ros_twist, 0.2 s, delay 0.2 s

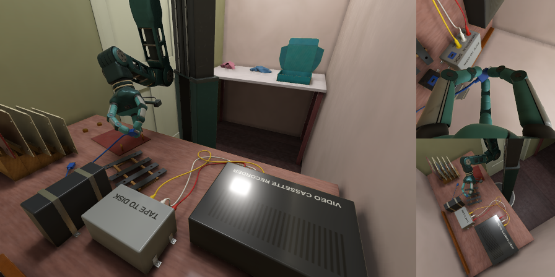R 222 299 199, 14 93 -35, 30 29 91, 15, tips 0 -17 151, 11 7 149, -15 9 151. Base. Camera 281 776 438, -45 -73 -52, -86 52 1

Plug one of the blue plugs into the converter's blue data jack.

twist: {linear: {x: -0.018, y: 0.051, z: -0.144}, angular: {x: -0.08, y: 0.59, z: -0.76}}
gripper: {position: 0.001}
thumb: {thumb_x: 0.000, thumb_y: 0.000, thumb_z: 0.000}
index: {index_x: -0.005, index_y: 0.000, index_z: -0.001}
middle: {middle_x: 0.000, middle_y: 0.000, middle_z: 0.000}
cmd_vel: {linear: {x: 0.000, y: 0.000}, angular: {z: 0.00}}
